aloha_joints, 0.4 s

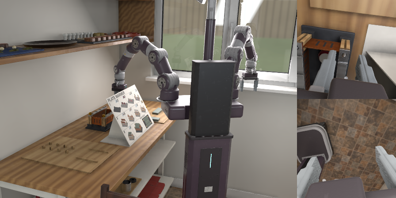R joints 47 13 16 107 0 44 -47, 303 -450 236, 0 0 -100, 0 -100 0, 94. L joints 36 32 22 87 -1 39 -69, 408 445 145, 0 1 -100, -56 -83 -1, 36. Torso joints 731. Base. Camera -1659 614 717, 95 -17 -26, -17 -98 2
[0.628, 0.555, 0.378, 1.519, -0.012, 0.683, -1.210, 0.38, 0.824, 0.233, 0.279, 1.861, -0.001, 0.769, -0.824, 1.00, 0.731, 0.000, 0.000, 0.000]

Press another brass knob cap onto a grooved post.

[0.630, 0.554, 0.378, 1.521, -0.011, 0.682, -1.212, 0.38, 0.825, 0.231, 0.280, 1.863, 0.000, 0.768, -0.825, 1.00, 0.731, 0.057, -0.034, 0.002]
